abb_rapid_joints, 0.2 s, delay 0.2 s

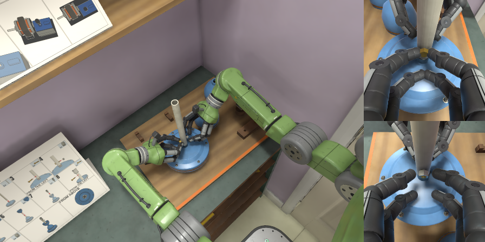R joints 2 -5 72 34 86 -118 46, 560 -32 966, 6 72 -69, 100 -4 5, 22, tips 18 -19 146, 18 19 146, -18 19 146, -18 -19 146. L joints 5 8 54 35 102 -127 49, 561 33 960, -7 -83 -56, -100 4 5, 6, tips 18 10 146, 18 -12 146, -18 -4 145, -18 5 144. Torso joints 729. Base. Camera 130 231 1786, 50 -28 -82, -63 -77 -12
T_ROB_R: MoveAbsJ [2.0,-4.5,71.7,34.2,86.4,-117.5,46.0], vmax, fine, tool0;
T_ROB_R: g_MoveTo 22.1;
T_ROB_R: Set_thumb [18.3,-19.1,146.3];
T_ROB_R: Set_index [18.4,19.0,146.3];
T_ROB_R: Set_middle [-18.4,18.5,146.4];
T_ROB_R: Set_ring [-18.4,-18.7,146.2];
T_ROB_L: MoveAbsJ [4.9,8.3,53.6,35.1,101.8,-127.1,49.2], vmax, fine, tool0;
T_ROB_L: g_MoveTo 6.1;
T_ROB_L: Set_thumb [18.2,10.2,145.9];
T_ROB_L: Set_index [18.4,-11.9,146.3];
T_ROB_L: Set_middle [-18.4,-3.9,144.7];
T_ROB_L: Set_ring [-18.4,5.2,144.4];
Set_torso [728.8];
Set_base [0.0,0.0,0.0];

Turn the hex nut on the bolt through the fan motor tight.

T_ROB_R: MoveAbsJ [1.9,-24.1,70.8,57.7,75.8,-92.8,15.1], vmax, fine, tool0;
T_ROB_R: g_MoveTo 20.7;
T_ROB_R: Set_thumb [18.3,-19.1,147.3];
T_ROB_R: Set_index [18.4,19.2,147.3];
T_ROB_R: Set_middle [-18.4,18.7,147.4];
T_ROB_R: Set_ring [-18.4,-18.2,146.5];
T_ROB_L: MoveAbsJ [4.2,27.3,45.1,13.2,110.0,-139.3,69.4], vmax, fine, tool0;
T_ROB_L: g_MoveTo 0.0;
T_ROB_L: Set_thumb [18.9,-18.3,128.7];
T_ROB_L: Set_index [20.4,30.4,116.2];
T_ROB_L: Set_middle [-18.4,32.0,117.6];
T_ROB_L: Set_ring [-18.4,-30.9,118.3];
